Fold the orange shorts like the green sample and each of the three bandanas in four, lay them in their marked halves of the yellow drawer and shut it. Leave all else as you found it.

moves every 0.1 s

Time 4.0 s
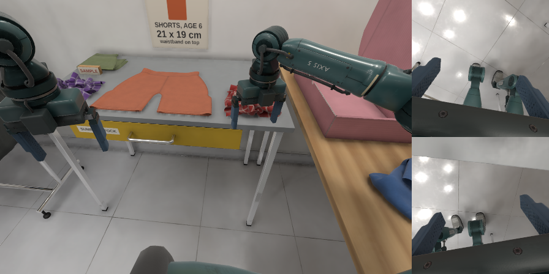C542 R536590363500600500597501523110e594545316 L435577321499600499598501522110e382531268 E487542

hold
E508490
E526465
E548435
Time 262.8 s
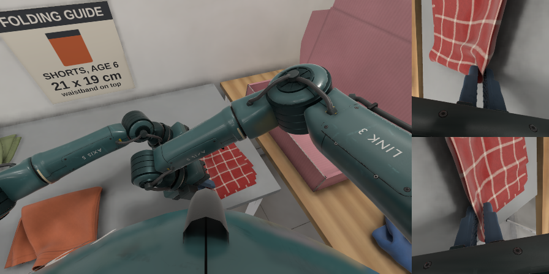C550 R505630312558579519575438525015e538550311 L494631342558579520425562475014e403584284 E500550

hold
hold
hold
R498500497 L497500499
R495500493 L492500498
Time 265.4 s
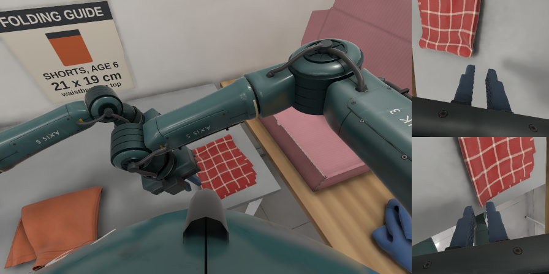C550 R494614306540591514586458529019e543541313 L476616336545588514415547475018e391572282 E500550

R508496503500501502500 L490498494499505503500
R513492505499502504500 L484497490500508505500
R517490506499502506500 L480496486500511507500
R520489507500502506500 L476496483499513508500
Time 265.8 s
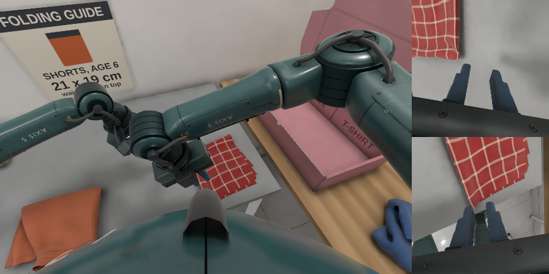C550 R500610308534593513589464528019e551539314 L468615332539592508409540487030e388569281 E500550

R522489507500502506500 L475497481499514508500
R521489507499502506500 L475498480499514508500
R522490508499502507500 L475499480499514509500
R521492507499502507500 L476499480499514509500
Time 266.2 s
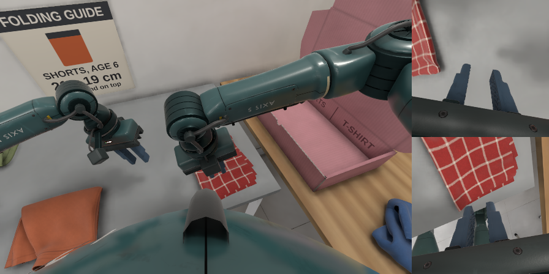C550 R508606311526596511593472526019e567536314 L459614324530595501405530503030e383564277 E500550

R521493507499502506500 L476500480499514508500
R521494507500503506500 L476500479500514508500
R521496507500504505500 L476501478501515507500
R522496506500504505500 L476502476502515506500
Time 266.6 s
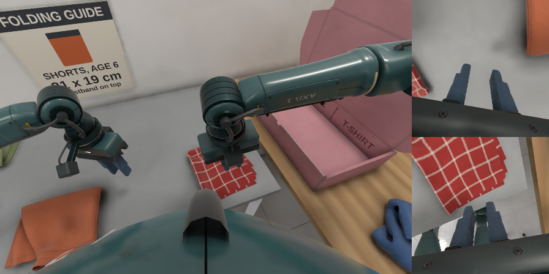C550 R518604314517598510596481521019e581535311 L447614314518598496405518527030e378560271 E500550

R523496505500505505500 L475504474502515506500
R523497504500505505500 L476506473502515506500
R522498503500505504500 L477507473502515506500
R521498503500505504500 L478509474503515506500
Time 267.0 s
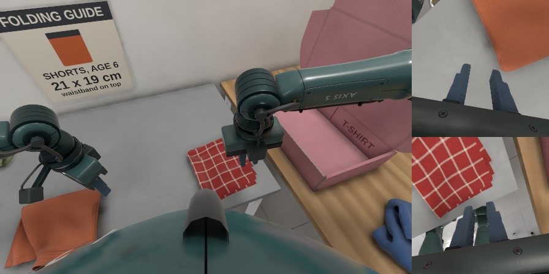C550 R527602315511599509598488515019e595535306 L438616304510599496411510545030e372555261 E500550

R520498504500505504500 L479510476503515506500
R518498504500505504500 L482511479502515506500
R515499503501505505500 L485513483502515505500
R512500503500505505500 L487518487501512503500
